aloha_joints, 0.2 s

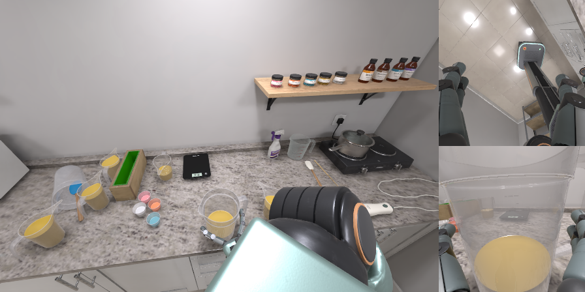R joints -39 4 89 39 54 64, 321 -371 117, 87 -47 14, -48 -88 0, 126, tips 0 -89 136, 12 88 138, -12 88 138. L joints 19 147 125 -32 79 -71, 313 328 574, 0 0 -100, 0 -100 0, 126, tips 0 75 145, 12 -74 147, -12 -74 147. Torso joints 939. Camera 103 -67 803, 48 -62 -62, -79 -61 0
[0.338, 2.562, 2.183, -0.552, 1.387, -1.245, 1.00, 0.000, 0.075, 0.145, 0.012, -0.074, 0.147, -0.012, -0.074, 0.147, -0.676, 0.065, 1.552, 0.683, 0.951, 1.109, 1.00, 0.000, -0.089, 0.136, 0.012, 0.088, 0.138, -0.012, 0.088, 0.138, 0.939]

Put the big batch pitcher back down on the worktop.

[0.338, 2.563, 2.183, -0.551, 1.388, -1.245, 1.00, 0.000, 0.075, 0.145, 0.012, -0.074, 0.147, -0.012, -0.074, 0.147, -0.680, 0.062, 1.552, 0.679, 0.954, 1.111, 1.00, 0.000, -0.095, 0.133, 0.012, 0.093, 0.134, -0.012, 0.093, 0.134, 0.939]
